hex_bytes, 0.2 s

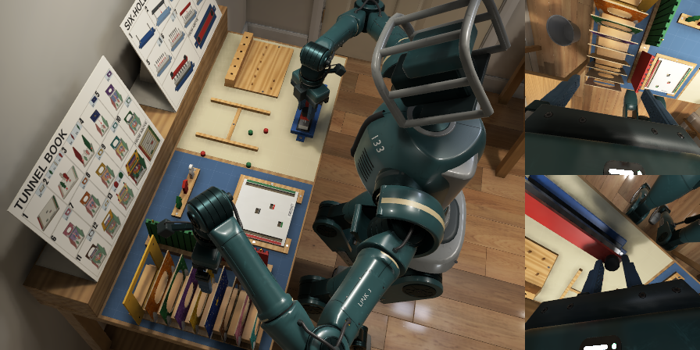R 171 1169 971, 0 100 -1, 57 -1 -82, 33. L -54 984 426, 1 100 0, 26 0 97, 110. Base. Camera 2067, 3 84 54, 100 -4 0

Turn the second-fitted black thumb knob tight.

800800800800800800FFF800800800800800800000800800800
